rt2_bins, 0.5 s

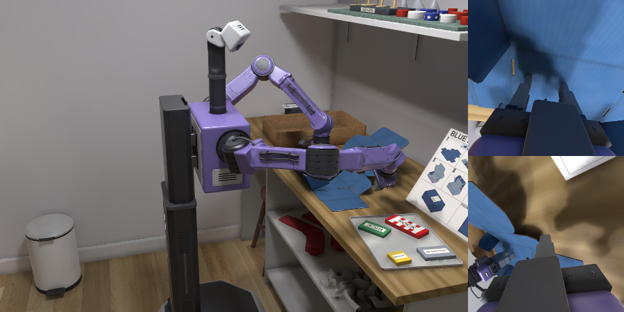R 598 -218 50, 18 56 -81, -1 -82 -57, 0. L 489 63 15, 0 0 -100, -2 -100 0, 56. Base. Camera -260 -1583 778, 21 91 -37, 97 -23 -1

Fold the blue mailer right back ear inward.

0 130 154 109 128 128 128 255 128 128 128 128 128 128 103 128 128 128
